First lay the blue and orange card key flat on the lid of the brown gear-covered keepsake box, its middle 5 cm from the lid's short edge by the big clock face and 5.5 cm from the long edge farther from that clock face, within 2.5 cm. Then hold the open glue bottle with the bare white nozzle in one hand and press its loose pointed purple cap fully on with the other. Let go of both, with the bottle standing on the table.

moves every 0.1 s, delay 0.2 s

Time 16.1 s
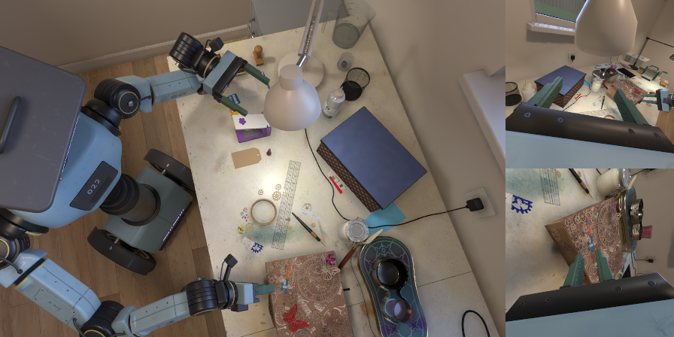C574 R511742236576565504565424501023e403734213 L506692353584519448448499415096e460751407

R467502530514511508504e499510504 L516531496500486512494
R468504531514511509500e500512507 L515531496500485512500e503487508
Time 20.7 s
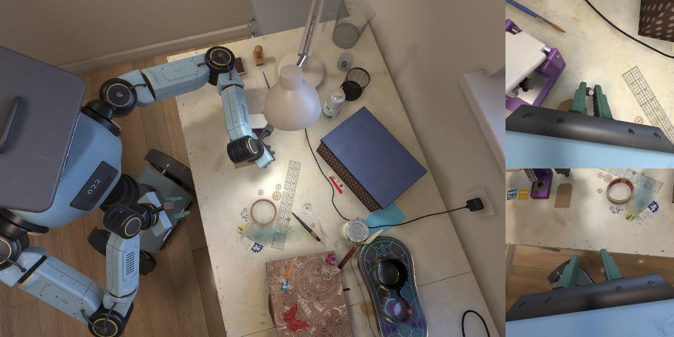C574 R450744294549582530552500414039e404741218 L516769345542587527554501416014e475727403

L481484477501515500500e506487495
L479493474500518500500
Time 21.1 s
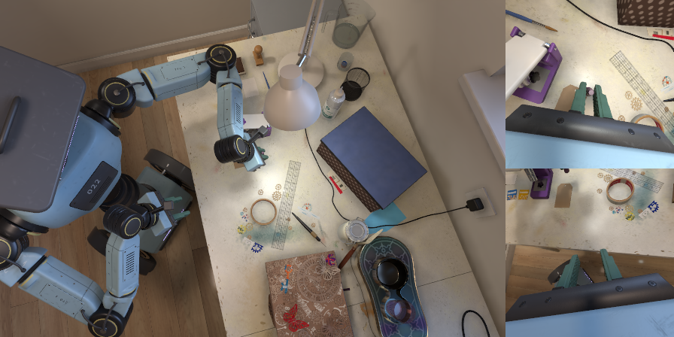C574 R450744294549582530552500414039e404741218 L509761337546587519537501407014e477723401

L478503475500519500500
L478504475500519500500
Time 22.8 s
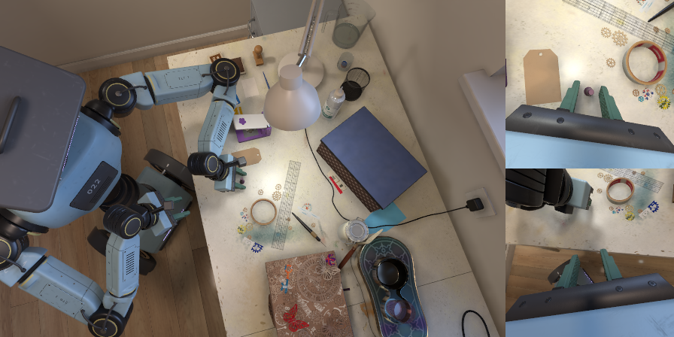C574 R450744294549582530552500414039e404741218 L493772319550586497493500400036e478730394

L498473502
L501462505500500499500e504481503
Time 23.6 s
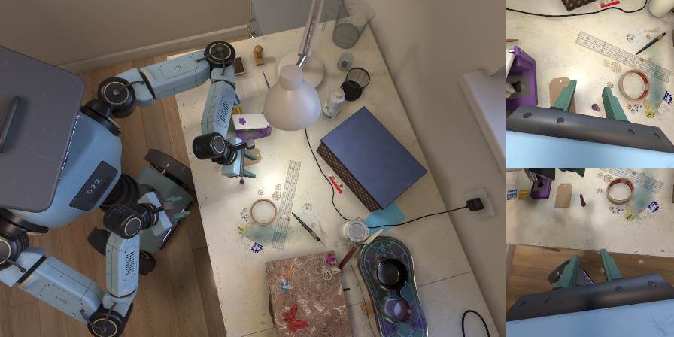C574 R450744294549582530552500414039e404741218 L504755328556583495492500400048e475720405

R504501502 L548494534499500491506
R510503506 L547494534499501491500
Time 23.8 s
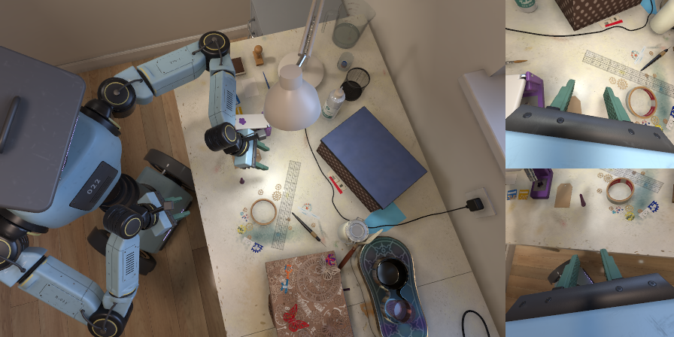C574 R450744294549582530552500414039e404741218 L517754336563578494491500400054e469718414

R519505512 L544494536499501490506
R528507517 L543493538499501490500
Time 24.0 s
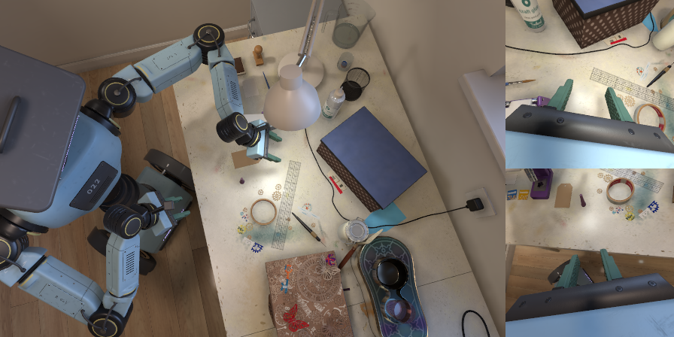C574 R450744294549582530552500414039e404741218 L525753341566575494491500400060e467717417

R535510521 L542493539499501490507
R539511524 L540493541499501489500
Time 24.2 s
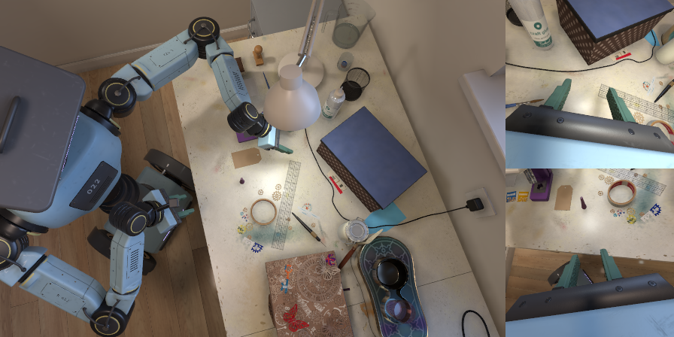C574 R454745296549582529552500415039e406741221 L535752349571570493490500400066e464715421

R541511526 L537493543499501489508
R542511526 L535492544499501489500
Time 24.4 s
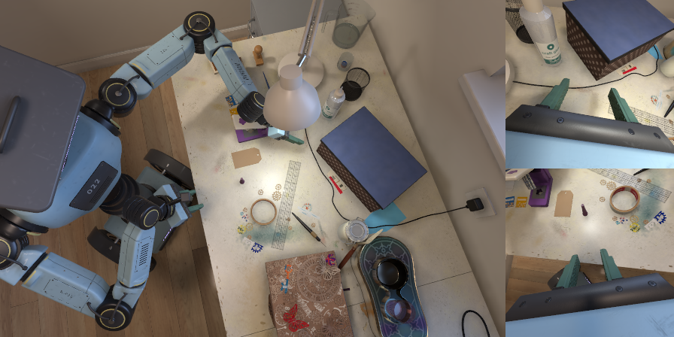C574 R461748301549582529552500414039e409740225 L544751357576565492489500401073e461713424

R541511525 L533492544499501489506
R537510523 L530493541499501489500
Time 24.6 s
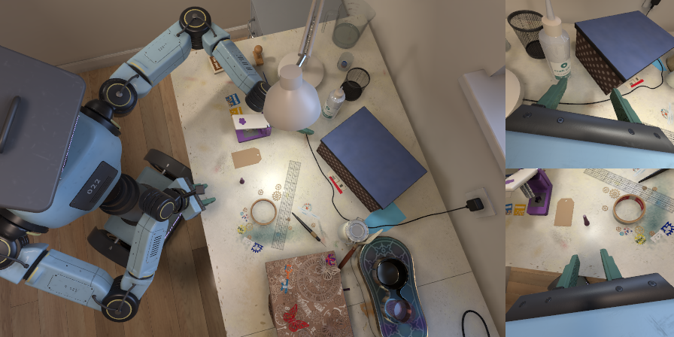C574 R470750306549582529552500415039e413739231 L552749366581559491489500401081e458712427

R530508518 L524494534499501491503
R522505513 L518496525499501493500
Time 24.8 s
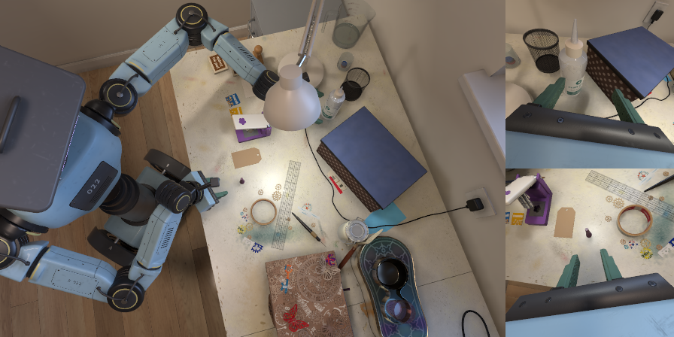C574 R479753311549582529552500415039e416738237 L560747376585552490488500401087e455710429

R513503508 L511497515
L504499506
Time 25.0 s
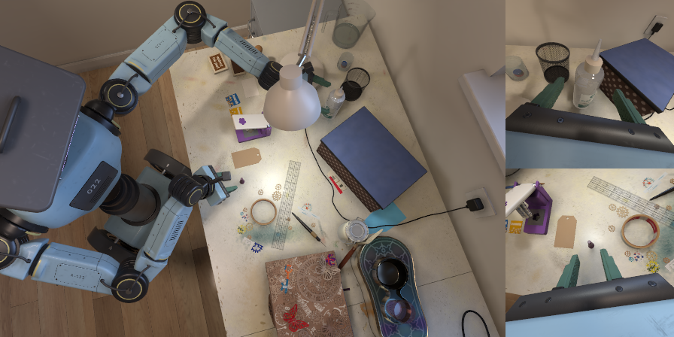C574 R486755315549582529552499415039e418736243 L565746383588546488487500401090e454710430

R501500500
R500500499501500500500
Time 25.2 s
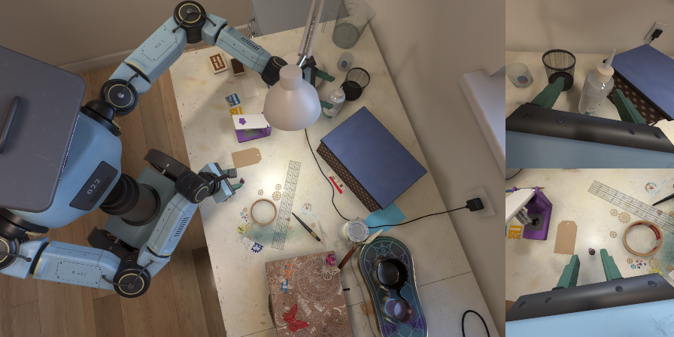C574 R489755317549582529552499415039e419736245 L568746387589543488486500401090e454710430

hold
R500500500 L500500500
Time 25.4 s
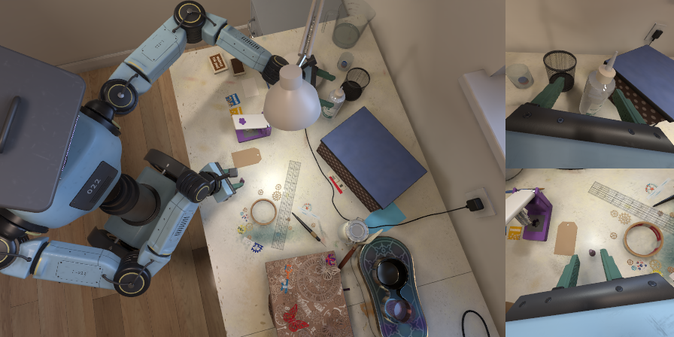C574 R489755317549582529552499415039e419736246 L568745387590543488487500401090e454710430

R502503501 L500503498
R506510504 L501507494500500499500
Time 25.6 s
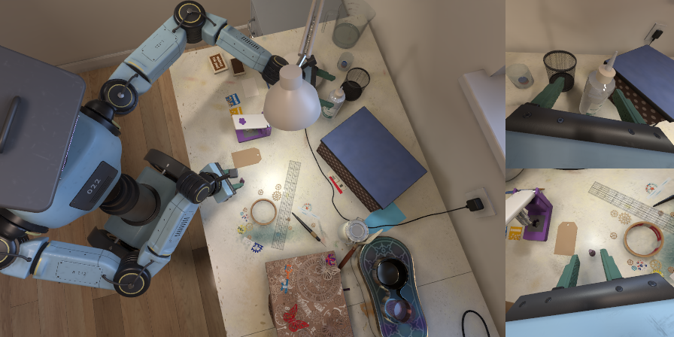C574 R489756317549582530552500415039e419736245 L568746387590543488487500401090e454710430

R509516506 L504512490
R510520507 L509513489500500500500
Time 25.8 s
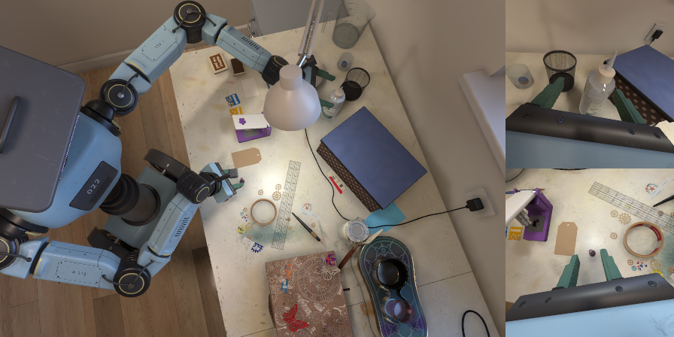C574 R490756318549582530552500415039e419736246 L568746387590543488487500401090e455710429

R508522505 L512512491
R505522502 L515509495
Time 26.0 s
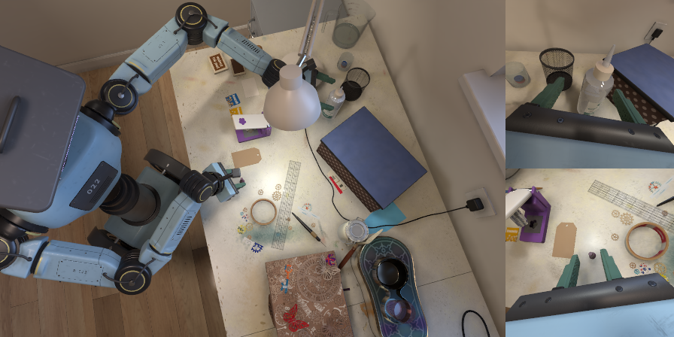C574 R491759319549582530552500415039e419737247 L569748385590542488487500401090e456711429

R502519501 L515506497
R500517500 L514504498e511505490
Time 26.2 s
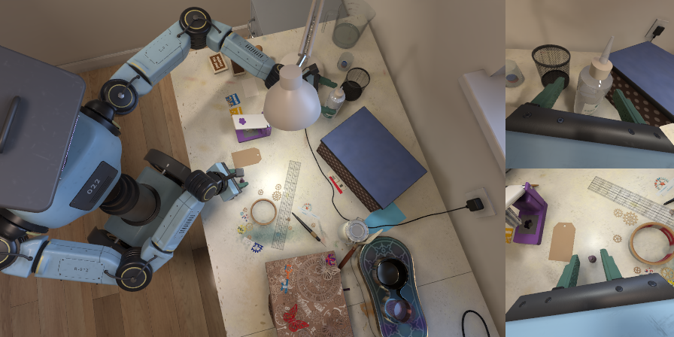C574 R494765320549582530552500415039e418739249 L572751383590542488487500401090e459715425

R500513500 L510502498e508500493
R500506500 Le503500497
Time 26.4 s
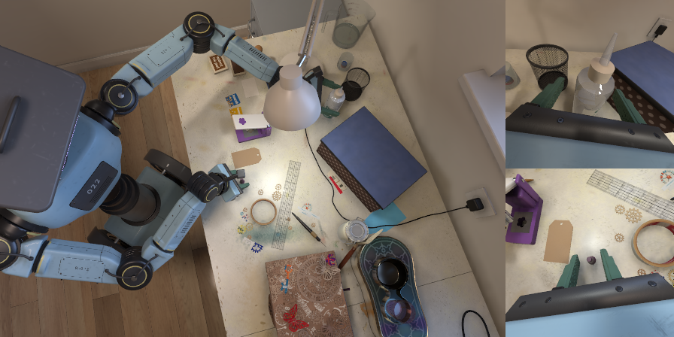C574 R494768320549582530552500415039e418740249 L575752382590542488487500401090e460716424

L501500501
L500501501
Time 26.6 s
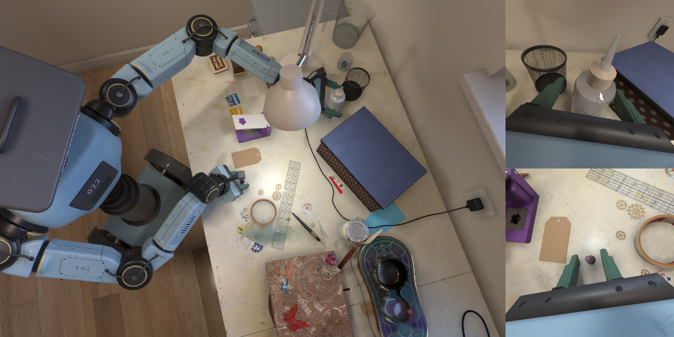C574 R494772320549582530552500415039e417742250 L578753381590542488486500401090e462716422

hold
R500500500500501500461 L500500500500500500460
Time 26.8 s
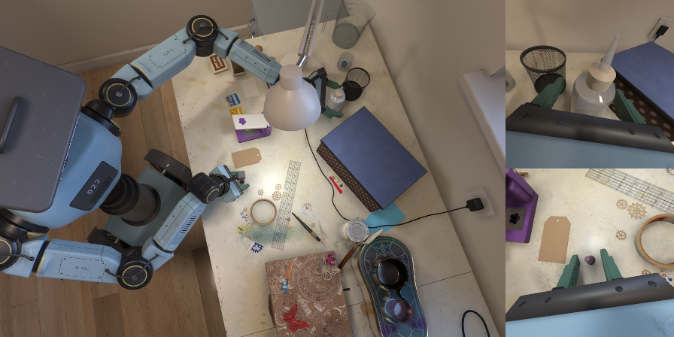C574 R494772320549582530552500415039e417742250 L577753382590542488487500401090e462716422

L500500500500500500460
L500500500500500500463
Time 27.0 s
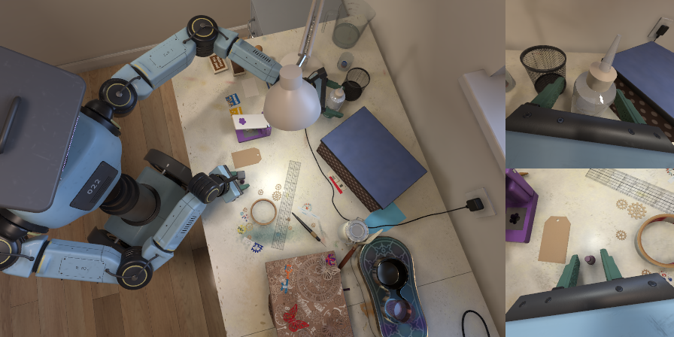C574 R494772320549582530552500415039e417742250 L578753382590542488487500401090e462716422

hold
hold
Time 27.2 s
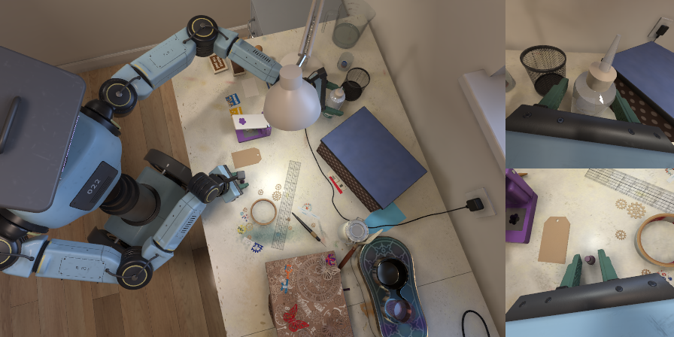C574 R494772320549582529551500414024e417742250 L578753382590542488487500401069e462716422

hold
R499495499 L498496498500501500500
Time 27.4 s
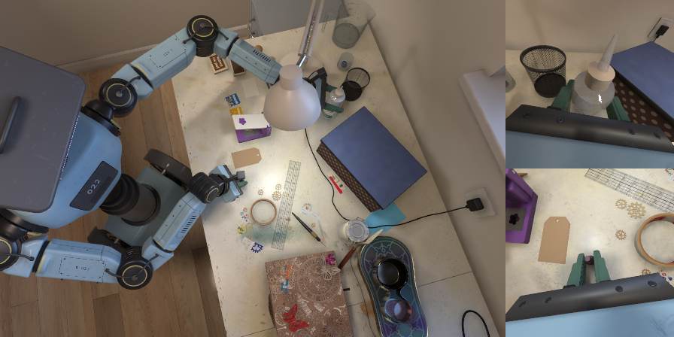C574 R494772320549582529551500414016e417742250 L578753382590542488487500401053e462716422

R498486498 L494490494500502500500
R497474496 L486483486500505500500
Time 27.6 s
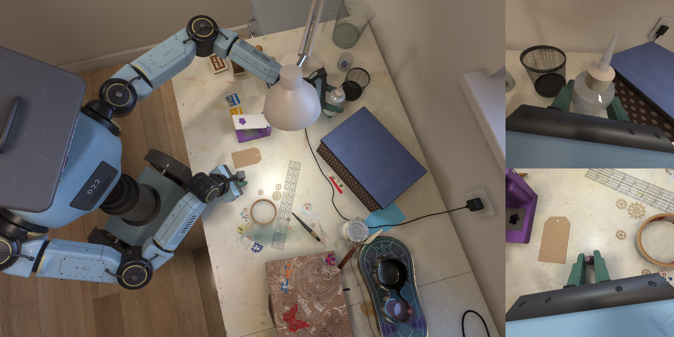C574 R494772320549582529551500414016e418742249 L578753382590542488486500401053e462716422

R495463493e505486495 L477481475500509500500
R492457489e505484492 L469485467500513500500
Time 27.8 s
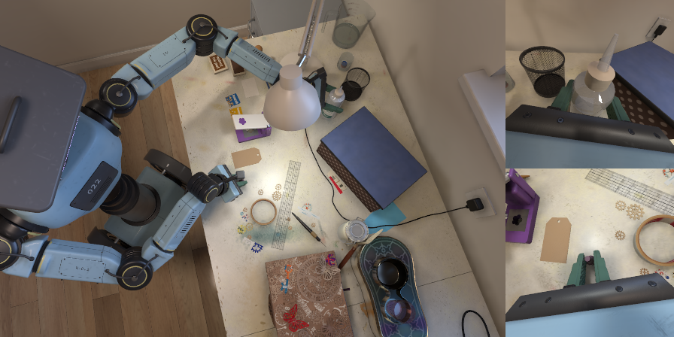C574 R493769320549582529551500414016e418741249 L577751381590542487485500401053e462715423

R489457485e504484489 L464492461500515500500
R487460482500501500500 L461498458500516500500
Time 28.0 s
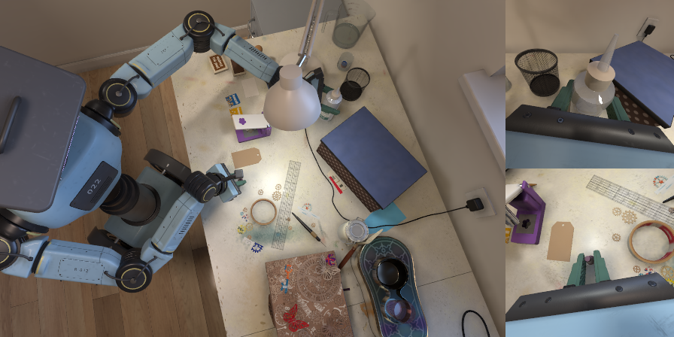C574 R492761319549582529551500414016e419738248 L572747376589542481479500402053e460713425

R485463480500502500500 L460501457500516500500
R483465478 L460501457500517500500
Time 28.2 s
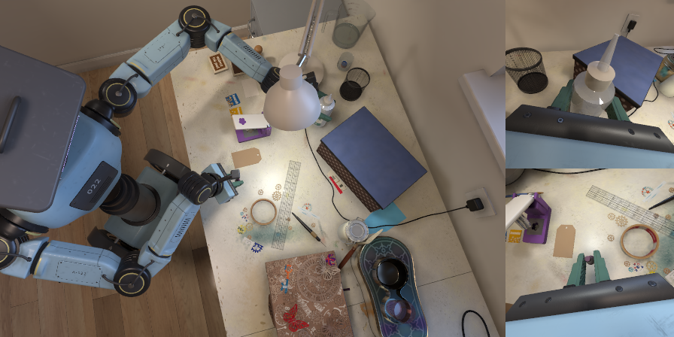C574 R490752315549582529551500414016e419734245 L564745368586542472469500405053e457711428

R484465478499502500500 L460500457500517500500
R487469481 L459500458500516500500
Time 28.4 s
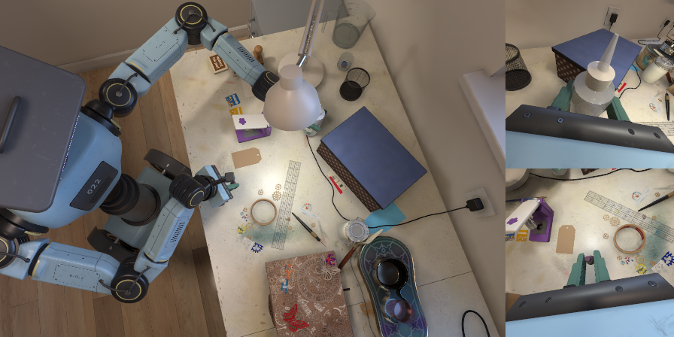C574 R487744311550582529550500413016e419731241 L555746359582542462458500409053e455710429

R491474486500502501500 L458501458500516500500
R495482491 L459501458500516500500
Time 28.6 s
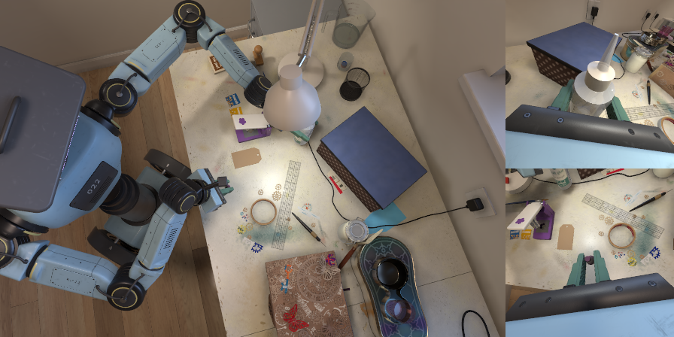C574 R483736306550582528549500413016e419728237 L546745350577542452447500415053e453709430

R498488495500501500500 L459500458500517500500
R500491498 L459500458500517500500
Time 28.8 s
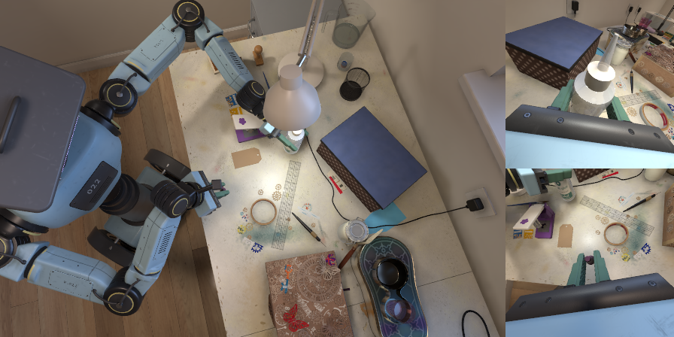C574 R481730303550582527548500412016e419725235 L537745341571542444438500422053e453709431

R502492499 L458501459500516501500
R503493500 L458501459500516501500
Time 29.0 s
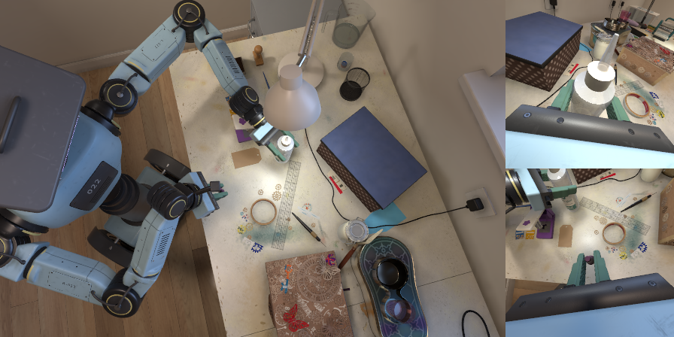C574 R481727302551582527547500412016e419723235 L526745330561542433426500432053e454710430

R504494501500501500500 L458500459500516500500
R505495503 L460501462500515500500
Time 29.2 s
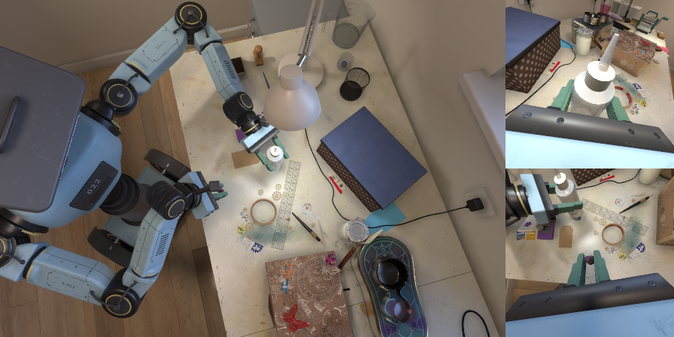C574 R481725302551582527547500412016e420722235 L517746321553542427419500441053e456712428

R506496503 L465504466500514500500e514508487
R506496503 L472509473500511500500e512508488
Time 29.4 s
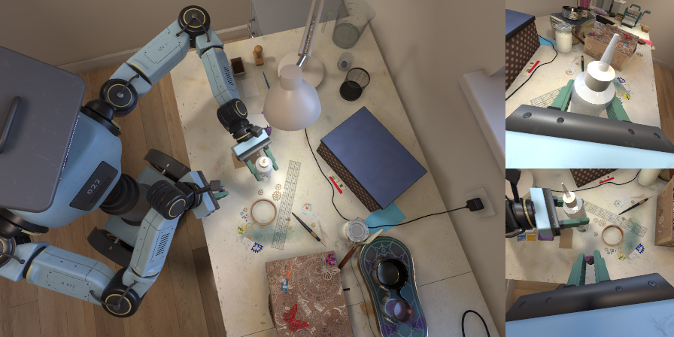C574 R482724302551582526546500411016e420721235 L510745315546542422414500449053e458713427

R506496503 L480514481500508500500e509508490
R506496504 L488516489500505500500e506507493
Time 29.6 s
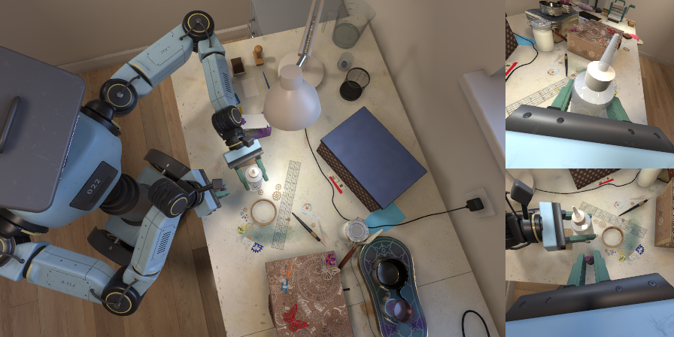C574 R483723302551582526546500411016e421720236 L502746307538542418409500458053e460715424

R506496503 L495514495
R505497502 L498509499
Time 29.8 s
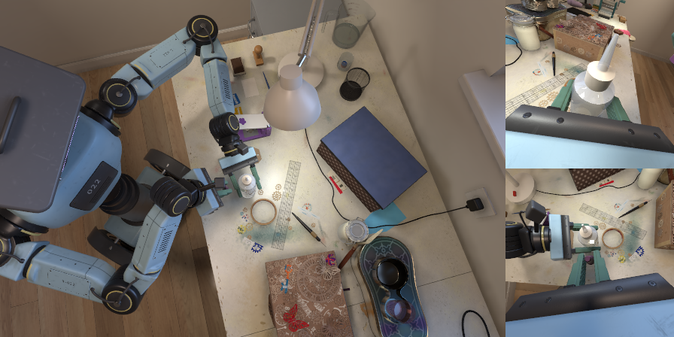C574 R484723303551582526546500411016e421719237 L497749303533542415407500464053e462717422

hold
hold
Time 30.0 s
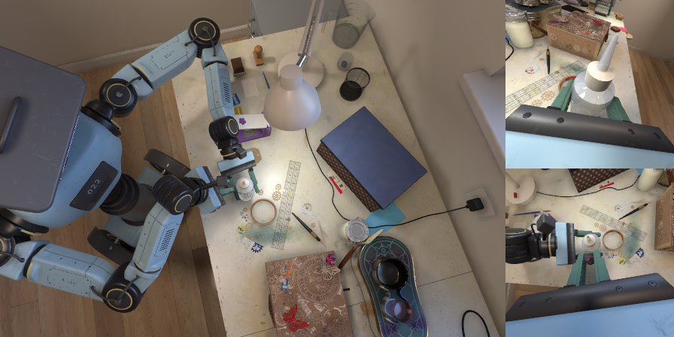C574 R486722304551582526546500411016e422718239 L496752302531542415406500466053e463718421

hold
R508500504
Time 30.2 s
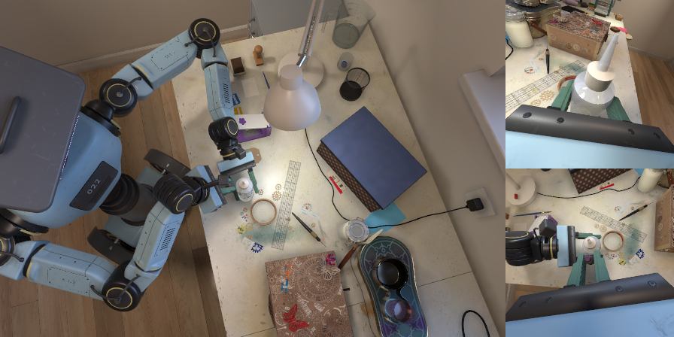C574 R486721304551582526546500411016e422718239 L496752302531541415406500466053e463718421

R516501508
R521501511
